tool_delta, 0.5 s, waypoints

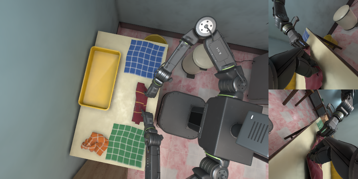R 94 970 52, -34 94 1, -19 -6 -98, 0, tips 11 39 103, 19 41 105, 2 37 105, -11 38 102, -23 40 92. L 70 969 -95, -32 94 11, -20 5 -98, 0, tips 12 -30 104, 18 -39 104, 2 -37 105, -11 -38 102, -23 -73 92. Base. Camera 995, 0 100 8, 100 0 0

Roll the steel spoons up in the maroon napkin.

R502500502500499500500t506526485i497483491m502493495r500500500 L502500502500500500501t504471486i498508496m502508495r500500500l499501500 B500500500
